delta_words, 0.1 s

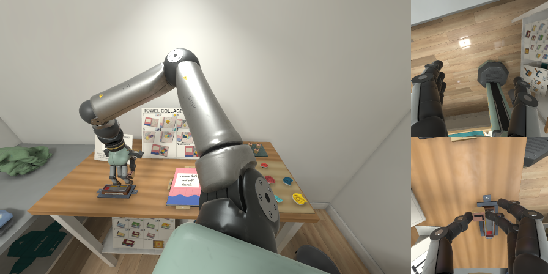R -329 462 417, 3 100 3, -5 3 -100, 20, tips 0 -21 144, 23 41 147, 0 17 146, -23 52 147. L -561 303 -191, 0 100 0, 32 0 95, 126, tips 0 76 145, 23 -74 147, 0 -74 147, -23 -74 147. Base. Head -71 33. Camera 567, 0 55 84, 100 0 0

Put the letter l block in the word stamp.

R left 41 down 8 near 6 tipleft 1 close 15t500504499i500500500m500496499r500500500 L right 0 tipaway 0 B500500500
